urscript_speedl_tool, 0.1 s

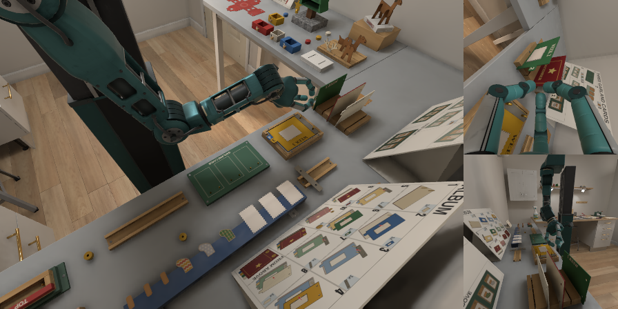R 248 501 575, 86 43 28, 50 -64 -58, 13, tips 0 -19 152, 11 7 151, -11 7 151. Base. Camera 607, -1 82 57, 100 1 0

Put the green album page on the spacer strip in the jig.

speedl(in_tool([0.029, -0.018, 0.038, 0.04, 0.64, -0.92]), a=5)
rq_move(242)
set_thumb([0.000, -0.080, 0.056])
set_index([0.149, 0.091, 0.091])
set_middle([-0.149, 0.091, 0.091])
set_base([0.000, 0.000, 0.00])
